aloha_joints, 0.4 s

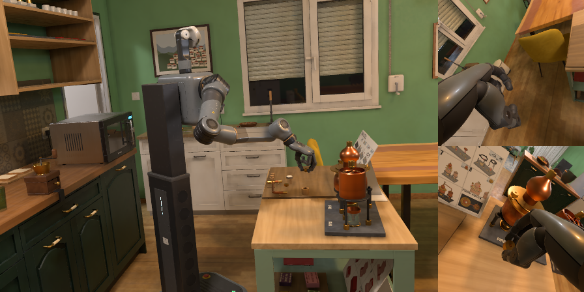R joints -51 34 17 129 9 -62 71, 268 -543 975, 8 5 -100, 45 -89 -1, 17, tips 17 28 123, 25 62 124, 6 61 125, -14 43 56. L joints 10 38 10 126 39 -97 13, 521 351 1167, 0 0 -100, -100 9 0, 17, tips 17 -23 108, 26 -69 109, 6 -44 75, -13 -40 67. Torso joints 810. Base. Camera -1165 -1654 1464, 63 75 -20, 75 -65 -8
[0.180, 0.655, 0.170, 2.199, 0.687, -1.693, 0.232, 0.17, 0.017, -0.023, 0.108, 0.026, -0.069, 0.109, 0.006, -0.044, 0.075, -0.013, -0.040, 0.067, -0.891, 0.600, 0.301, 2.255, 0.160, -1.076, 1.244, 0.18, 0.017, 0.028, 0.123, 0.025, 0.062, 0.124, 0.006, 0.061, 0.125, -0.014, 0.043, 0.056, 0.810, 0.000, 0.000, 0.000]

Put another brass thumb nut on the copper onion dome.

[0.181, 0.655, 0.169, 2.198, 0.686, -1.693, 0.232, 0.18, 0.017, -0.023, 0.108, 0.026, -0.069, 0.109, 0.006, -0.044, 0.075, -0.013, -0.040, 0.066, -0.761, 0.703, 0.504, 2.131, 0.325, -1.300, 1.326, 0.03, 0.018, 0.040, 0.120, 0.025, 0.057, 0.122, 0.006, 0.054, 0.122, -0.013, 0.043, 0.056, 0.811, 0.000, 0.000, 0.000]
